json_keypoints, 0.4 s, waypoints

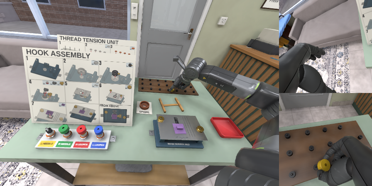R 498 -504 28, 25 32 -91, 37 -90 -21, 13, tips 15 28 124, 15 68 125, 6 44 73, -10 40 65, -22 39 59. L 418 369 313, 0 0 -100, -100 0 0, 96, tips 15 12 123, 21 -106 124, 4 -106 125, -13 -107 122, -28 -104 102. Base. Head -29 32. Camera 152 -44 416, 65 -41 -64, -48 -88 8
{"right": {"points": [467.7, -541.4, 137.9, 492.0, -488.5, 31.6, 504.4, -518.5, 24.7], "thumb": [15.0, 27.7, 124.1], "index": [15.5, 68.2, 124.7], "middle": [6.4, 43.6, 73.4], "ring": [-9.9, 40.2, 65.5], "little": [-21.6, 39.0, 59.1]}, "left": {"points": [418.7, 368.5, 432.5, 360.4, 368.6, 312.7, 476.4, 368.7, 312.4], "thumb": [15.1, 12.0, 123.1], "index": [21.1, -105.7, 124.2], "middle": [4.0, -106.2, 125.3], "ring": [-12.5, -106.9, 121.5], "little": [-28.1, -104.4, 102.2]}, "base": [0.0, 0.0, 0.000], "head": [-0.505, 0.560]}

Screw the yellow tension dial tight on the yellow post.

{"right": {"points": [467.9, -522.1, 179.4, 489.8, -473.5, 70.9, 503.3, -499.3, 66.1], "thumb": [15.3, 30.8, 123.3], "index": [15.5, 65.5, 124.0], "middle": [6.5, 43.6, 69.2], "ring": [-9.8, 40.7, 61.7], "little": [-21.0, 40.0, 55.2]}, "left": {"points": [418.6, 368.3, 432.6, 360.3, 368.3, 312.8, 476.3, 368.4, 312.5]}, "head": [-0.504, 0.560]}
